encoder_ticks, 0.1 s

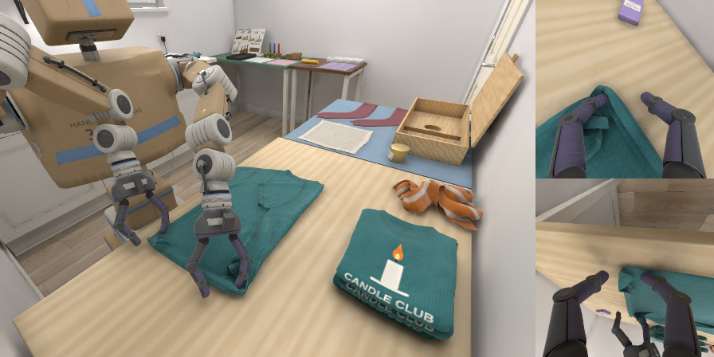R joints 127 -12 -119 122 -70 -7 123, 381 -113 23, 49 -16 -86, -4 98 -21, 46, tips 0 -32 146, 0 31 147. L joints 99 -15 -120 42 -31 8 -126, 619 -84 26, 50 -45 -74, -39 -88 27, 48, tips 0 32 146, 0 -32 147. Torso joints 370. Base. Camera 874 -224 468, -56 60 -57, 74 67 -1
3494,1917,692,3437,1253,1973,3446,46,0,-32,146,0,31,147,3175,1883,684,2522,1693,2141,610,48,0,32,146,0,-32,147,370,0,0,2048

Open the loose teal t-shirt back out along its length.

3495,1916,692,3437,1253,1974,3446,46,0,-32,146,0,30,147,3178,1885,687,2530,1691,2137,613,47,0,32,146,0,-31,147,370,0,0,2048
